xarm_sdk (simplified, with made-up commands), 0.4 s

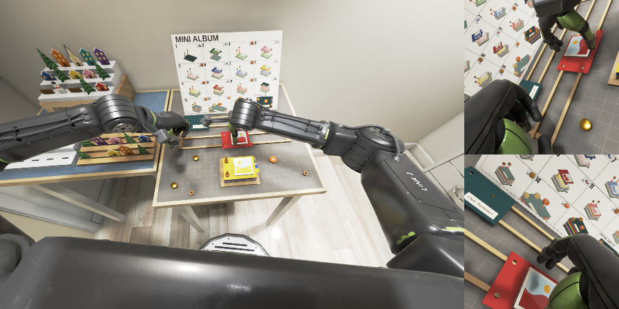R 517 36 47, 2 -1 -100, 98 18 2, 68, tips 15 5 125, 24 88 126, 6 88 125, -10 40 66, -22 39 60. L 427 210 98, 0 0 -100, -88 47 0, 9, tips 18 -30 106, 18 -64 108, 6 -43 74, -10 -40 66, -21 -39 60. Base. Head 5 57. Camera 93 8 547, 55 5 -84, 9 -100 0
right.set_servo_cartesian([516.9, 36.1, 47.3, 178.8, 0.6, 100.4])
right.set_gripper_position(602)
right.move_thumb(15.3, 5.4, 124.7)
right.move_index(23.8, 88.5, 125.7)
right.move_middle(6.2, 88.2, 125.4)
right.move_ring(-9.8, 40.5, 66.3)
right.move_little(-21.7, 38.9, 59.7)
left.set_servo_cartesian([426.5, 210.3, 98.1, -179.9, 0.3, -118.0])
left.set_gripper_position(81)
left.move_thumb(17.8, -29.6, 106.3)
left.move_index(17.8, -64.1, 107.9)
left.move_middle(6.2, -43.4, 73.9)
left.move_ring(-9.6, -40.0, 66.1)
left.move_little(-21.0, -39.4, 59.9)
base.move(0.0, 0.0, 0.0)
head.move(4.9, 56.6)

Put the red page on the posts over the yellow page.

right.set_servo_cartesian([517.6, 35.1, 27.8, 178.8, 0.1, 100.4])
right.set_gripper_position(607)
right.move_thumb(15.4, 5.0, 124.7)
right.move_index(23.8, 88.7, 125.7)
right.move_middle(6.8, 88.6, 125.4)
right.move_ring(-9.8, 40.5, 66.4)
right.move_little(-21.5, 38.9, 59.8)
left.set_servo_cartesian([426.5, 210.2, 98.1, -179.9, 0.3, -118.0])
left.set_gripper_position(78)
left.move_thumb(17.8, -29.7, 106.2)
left.move_index(18.0, -64.1, 107.7)
left.move_middle(6.2, -43.9, 73.8)
left.move_little(-20.8, -39.4, 60.1)
base.move(0.2, 0.1, 0.0)
